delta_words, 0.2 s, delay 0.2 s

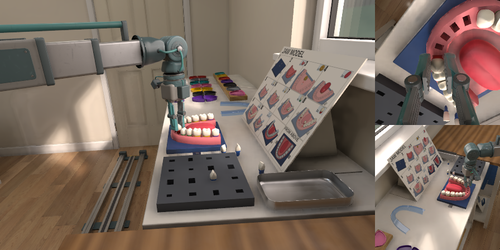R -49 271 717, 0 100 -1, 69 1 73, 16. Base. Camera 338, -2 36 93, 100 6 0

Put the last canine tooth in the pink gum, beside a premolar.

R down 10 close 16 B500500500
